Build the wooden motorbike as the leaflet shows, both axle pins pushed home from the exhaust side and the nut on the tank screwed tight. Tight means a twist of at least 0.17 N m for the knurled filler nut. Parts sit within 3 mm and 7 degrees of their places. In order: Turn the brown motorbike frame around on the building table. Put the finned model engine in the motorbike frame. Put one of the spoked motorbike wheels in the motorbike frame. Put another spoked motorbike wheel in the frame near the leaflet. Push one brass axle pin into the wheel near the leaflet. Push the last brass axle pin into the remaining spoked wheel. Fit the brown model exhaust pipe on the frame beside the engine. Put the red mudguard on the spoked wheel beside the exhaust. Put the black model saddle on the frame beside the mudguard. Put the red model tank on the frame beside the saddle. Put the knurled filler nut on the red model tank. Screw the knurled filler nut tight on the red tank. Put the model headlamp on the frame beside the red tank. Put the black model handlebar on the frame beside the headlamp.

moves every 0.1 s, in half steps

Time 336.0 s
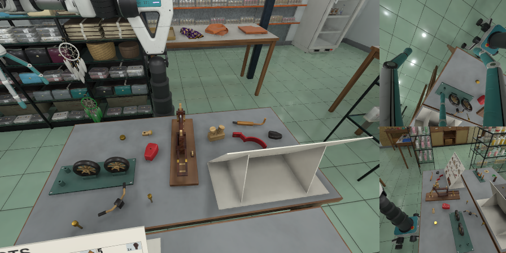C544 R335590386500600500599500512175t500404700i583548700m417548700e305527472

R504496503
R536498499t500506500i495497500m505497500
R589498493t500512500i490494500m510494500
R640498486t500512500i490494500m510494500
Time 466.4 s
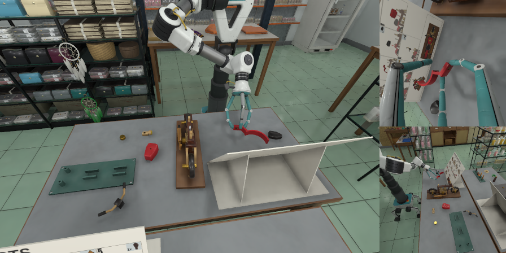C544 R554629384495574433512567573050t500461699i525512701m476513701e474541444

R466360491533566460500
R464376492534580457500
R464396492529590457500
R463412490523596458500e491464505
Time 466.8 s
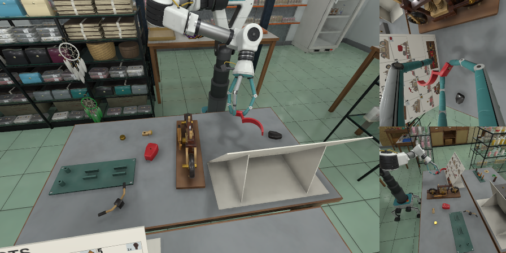C544 R548609384490587451556546569050t500461699i525512701m476513701e469531446

R461426491518600461500
R459434492512604464500
R460444494507606467500
R462450493503608469500
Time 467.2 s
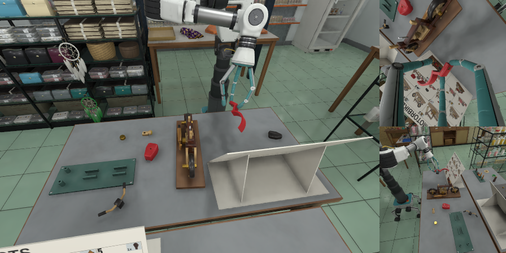C544 R540598383486593466594524526050t500461699i525512701m476513701e468527446

R463458495498610471500e495492503
R461462496496612475500e498492501
R461468496493612479500e500494500
R460470494490612481500e498496501
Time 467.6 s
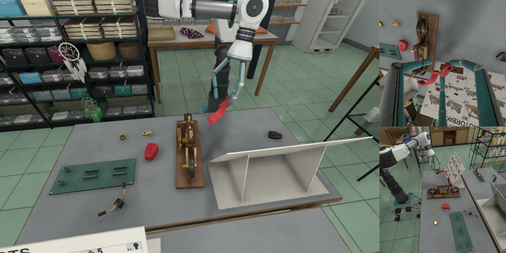C544 R533592382482595475593508464050t500461699i525512701m476513701e467526446

R462476493486612483500e498500501
R461480496483612486500
R461486496482612487500
R463488495479612491500
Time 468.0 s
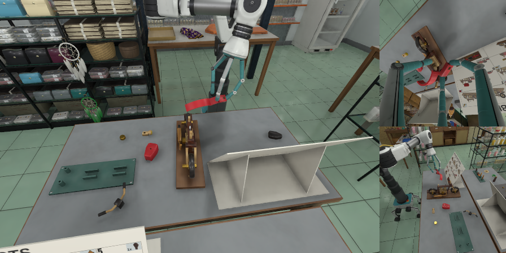C544 R526589381477595481553496415050t500461699i525512701m476513701e467526446

R463492495476612493500e505500497
R464496497473612496500
R464500497470612500500e510468497
R462504498470610503500e512460498
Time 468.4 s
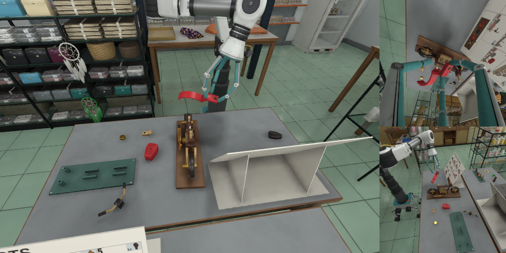C544 R520588381470594484500483401050t500461699i525512701m476513701e468525446

R463508495464608506500
R464512497462604509500
R466520496458600516500e535466490
R466526496457596521500e551450486
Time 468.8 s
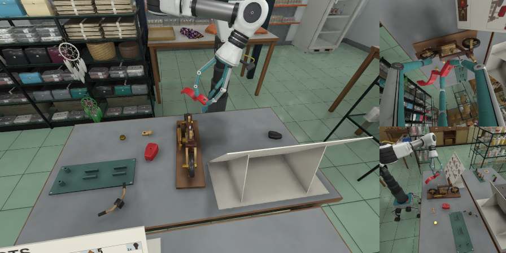C544 R512591380456589489440462429050t500461699i525512701m476513701e472521445

R466532496453592527500e564448484
R467542497452584533500e568490479
R468558495455570534500
R470570496463554532500
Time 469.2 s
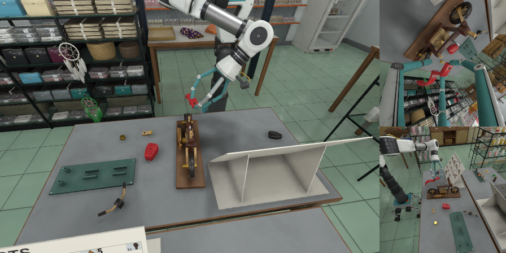C544 R505597379437578494425438477050t500461699i525513701m476513701e483516441

R478570498476534522500
R488560502
R495536503494506506500
R500518504
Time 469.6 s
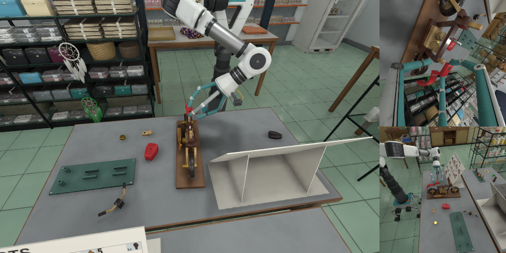C544 R502607378429571496430429496050t500461699i525513701m476513701e488524439

hold
hold
hold
R499502503501500497500
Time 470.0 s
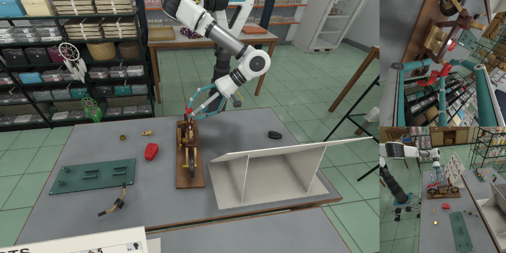C544 R502608379429570496430429496050t500461699i525513701m476513701e488524439

R499508503
R499510503
R501508502
R501506502500498500500
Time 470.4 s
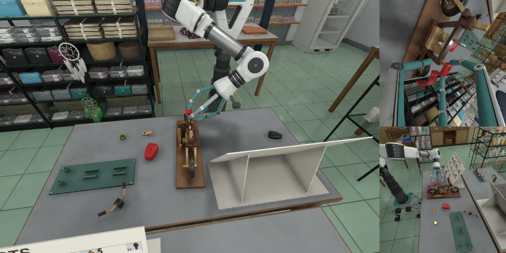C544 R501610379430571496429430496050t500461699i525513701m476513701e488525439

R502506504
R502506504
R502506504
hold
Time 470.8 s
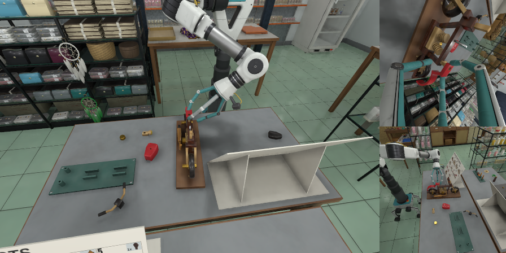C544 R501611378430571495429430495051t500461699i525514701m475513701e488526439

hold
hold
R499496503
R499492503
R497490504
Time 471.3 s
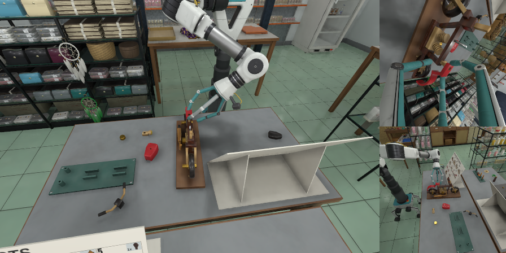C544 R501611378430571496429430495051t500461699i525514701m475513701e488526439

hold
R500496504
R502502504
R502506504
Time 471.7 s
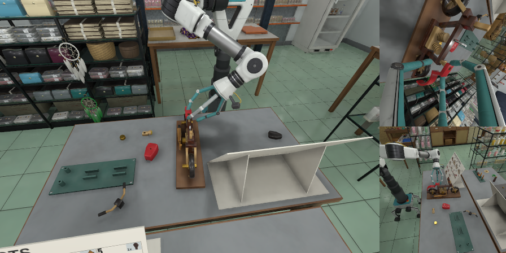C544 R501611379430571496429430495051t500461699i525514701m475513701e487526439

R502506504
hold
hold
hold
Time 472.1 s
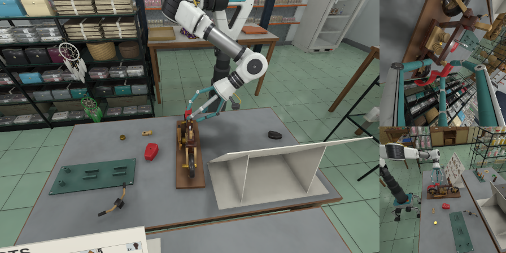C544 R501611379430571496429430495051t500461699i524515701m475514701e487526439

R501496502
R501490502
R505490502e504494500
R507492501e507492501
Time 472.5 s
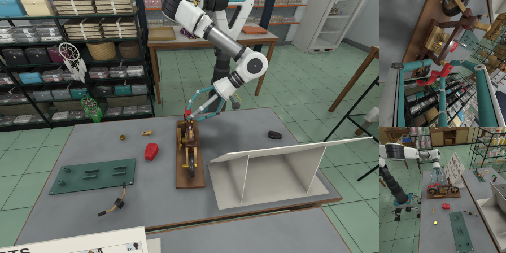C544 R501610379430571496429430495051t500461699i525515701m475513701e487526439

R507496501
R505502502
R503506501
R501506502
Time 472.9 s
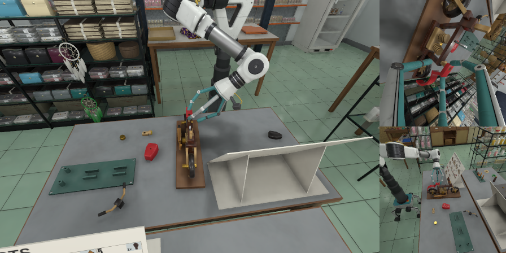C544 R502611378430571496429430495051t500461699i524515701m475514701e489525439

hold
hold
R501496502
R501492502
R497490504
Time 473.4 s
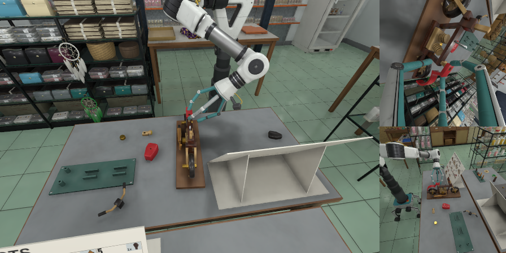C544 R502611378430571496429430495051t500461699i524515701m475514701e489525439

R495492503
R495496503
R499500503
R501504502
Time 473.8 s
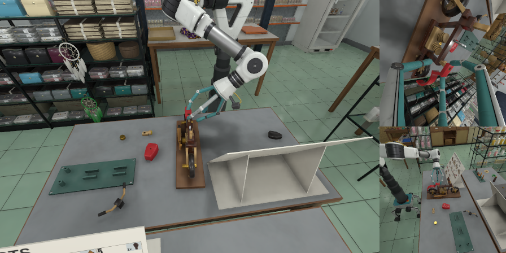C544 R501611378430571496429430495051t500461699i524515701m475513701e488525439

R502506504
hold
hold
R501502502
hold
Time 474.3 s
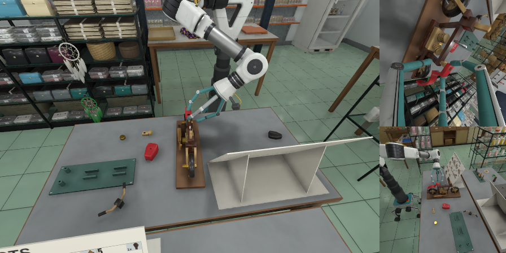C544 R501611378430571496429430495051t500461699i524515701m475514701e488526439

hold
R501496502
R502492504
R505490504
R507492508
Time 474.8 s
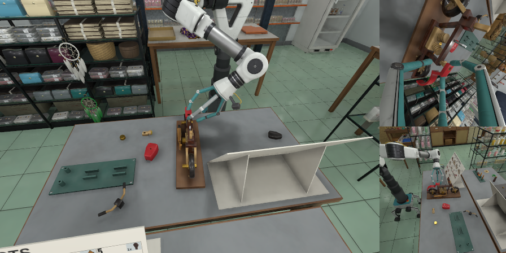C544 R501611378430571496429430495051t500461699i524515701m475513701e488525439

R507496508
R506500506
R502504504
R501506502
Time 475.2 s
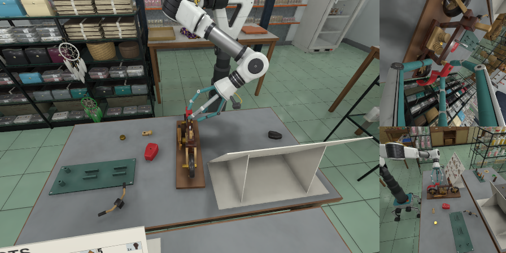C544 R502611379430571496429430495051t500461699i524515701m475513701e488525439

hold
hold
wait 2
R502506504
R502514504
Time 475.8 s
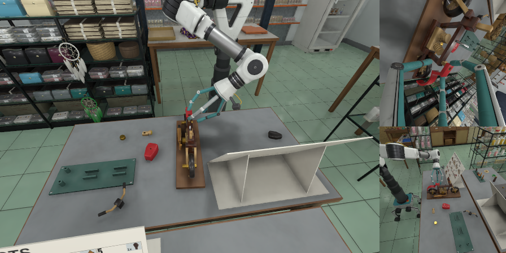C544 R502612379430571496429430495051t500461699i524515701m475513701e488526439

R501518502
R501516502
R501512502
R501510502
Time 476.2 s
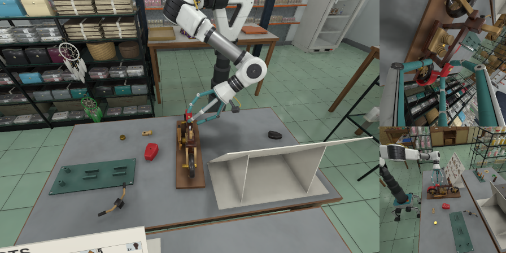C544 R501615379430571496429430495051t500461699i524514701m475513701e488528439

hold
hold
hold
R502498504
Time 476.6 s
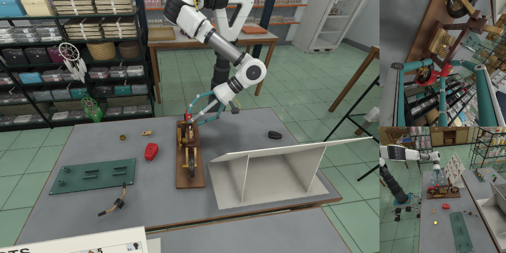C544 R501616379430571496429430495051t500461699i524514701m475513701e489529439

hold
hold
Ri510506500m490506500
Ri513508500m487508500
Ri514508500m486508500
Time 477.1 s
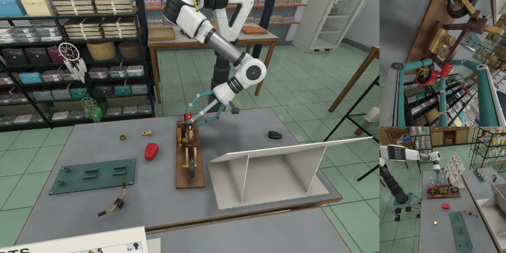C544 R501616379430571496429430495061t500461699i531519700m469518701e489529439

Ri505502500m495502500
Ri497497499m504498499
Ri494496499m506497499
Rm505498499
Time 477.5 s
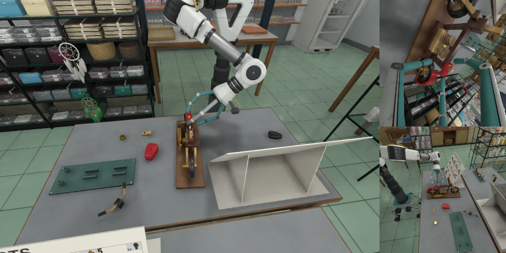C544 R501616379430571496429430495066t500461699i535520700m465519700e489529439

Ri497499500
hold
hold
R517482502i502501500m498501500
R534470504502498499500e522486495
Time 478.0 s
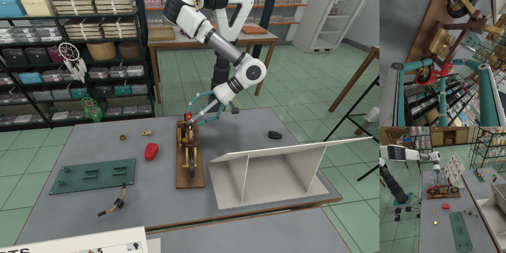C544 R502616379430571496429430495061t500461699i531518700m468518700e489529439

R560464506510490497500e534480495
R580470509521478493500e544484492
R598482513539458488500i501500500e548490492
R611490513554438482500e548496492
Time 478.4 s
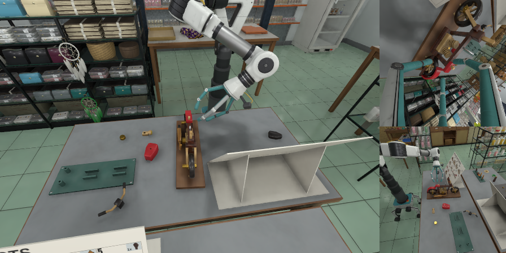C544 R511612379432573496428432485064t500461699i533519700m467519700e495526438

R614496513564424479500e541496496
R612496514565416476500e540498494
R607500513562414476500e533496498
R604498512558412473500
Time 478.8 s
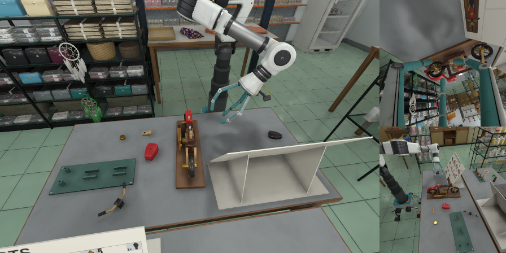C544 R530612381443582496439454435064t500461699i533519700m467519700e502524437

R602502513554408473500
R602504513551406472500
R600506512545404474500
R600508512542404473500e521512500
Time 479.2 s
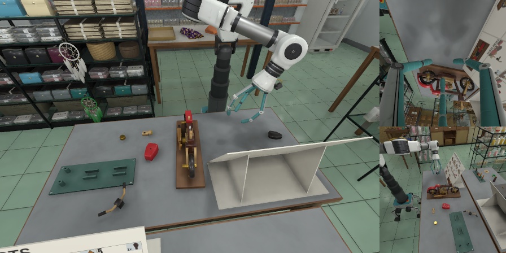C544 R548613383458591497478487403064t500461699i533519700m467519700e506525437

R600508512538402473500e521512500
R601510511534400470500e522514499
R601514511528398471500e524522498
R604518512525396471500e530522500
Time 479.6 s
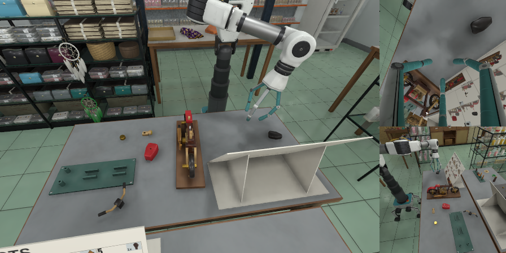C544 R568616385476597498540508409064t500461699i533519700m467519700e510527436

R605524514520396473500
R610532513517396473500
R614548513511400474500
R611560513507412476500
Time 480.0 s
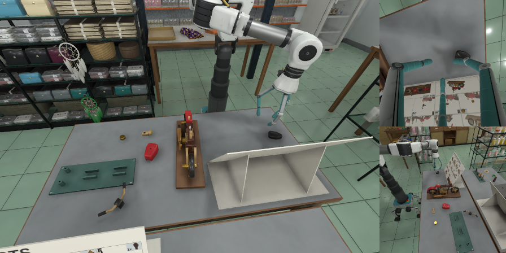C544 R584620386490600500581508442064t500461699i533519700m467519700e517533437

R585572511502438483500
R555572509500464491500
R523552506e523530506
R508526502
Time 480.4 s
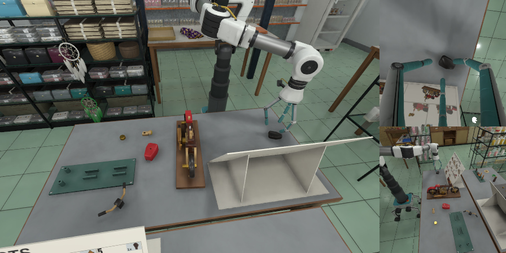C544 R599633388499600500597501474064t500461699i533519700m467519700e524541438

hold
hold
hold
R502526504
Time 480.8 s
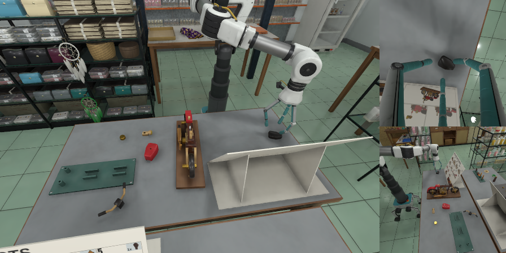C544 R599634387500600500597500474064t500461699i533519700m467519700e524541438

R502552504500498500500
R501568506
R502560504
R502546504
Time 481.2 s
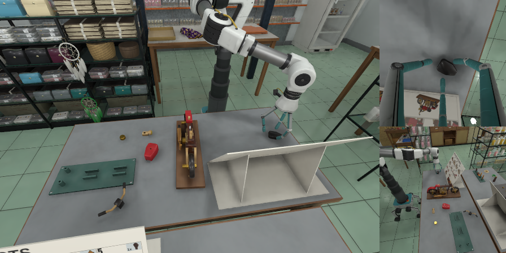C544 R599643388500600500597500475064t500461699i533519700m467519700e526547439

R502532504
R502520504
R501508502
hold
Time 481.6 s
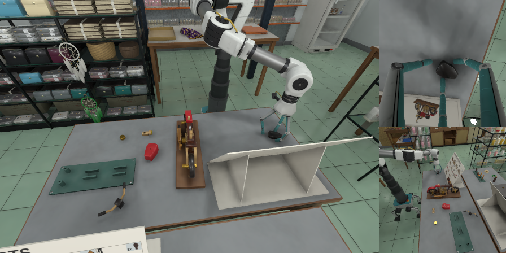C544 R599648388500600500597500475064t500461699i533519700m467519700e527550440

hold
Ri490494500m510494500
Ri488493500m512493500
hold
Ri495497500m505497500
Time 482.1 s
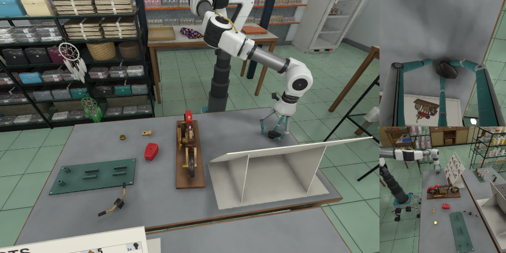C544 R599648388500600500597500475051t500461699i525513700m475513700e527550440

Ri492497499m508497499
Ri489497498m512496498
Ri486497497m515496497
Ri483497496m517497496
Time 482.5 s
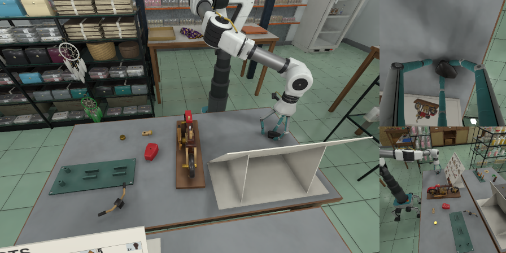C544 R599648388500600500597500475049t500461699i524512700m476512700e527550440

Ri480497495m519498495
Ri478498494m521499494
hold
hold
R501476502
